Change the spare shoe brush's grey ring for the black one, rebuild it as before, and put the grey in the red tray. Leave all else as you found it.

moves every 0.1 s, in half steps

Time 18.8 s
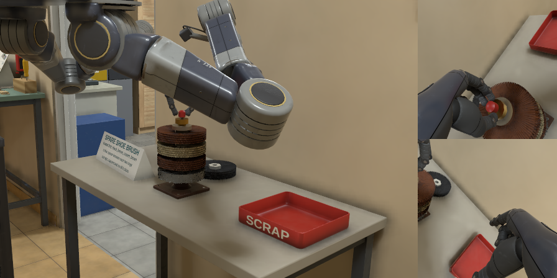C514 R516548529500600500557500582072t515488623i515606624m506544574r490540566l479539560e520536442 L480560579500600500404500471019t515470624i524435625m507436625r490459560l478459555e393541608

Li499504501m500504501
L499498498t500497501i500505500m500505500l501501504
Li500502499m500506499
Lt500497499i500504499m500502499
Lt501491497i499506498m500503498r500500498l501500499
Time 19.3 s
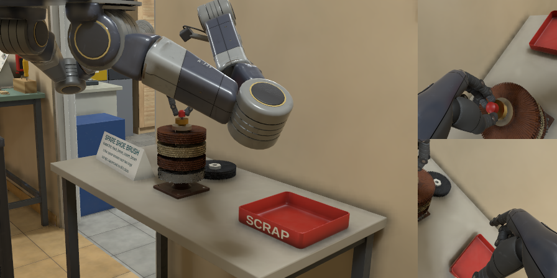C514 R516548529500600500557500582072t515488623i515606624m506544574r490540566l479539560e520536442 L481560579500600500404500471014t515469625i524439626m507441626r490460566l478461560e393541608

Lt501488496i499507498m499504498r500500497l501500497
hold
Lr500500497l501500497
Lm500505498r500500497
L497496499t502489497i499507498l501500498
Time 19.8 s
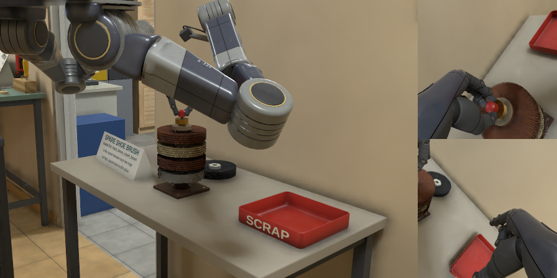C514 R516548529500600500557500582072t515488623i515606624m506544574r490540566l479539560e520536442 L481560579500600500404500471012t515467624i524439626m506441625r490460562l479461556e393541608

L497484499r500500497l500500498
L497470499i498507498l500500498
L499466498t502488497r500499497l500500498
L499468498t502488496l500499498
L497480499t502487496i499508498m500505498r500499498
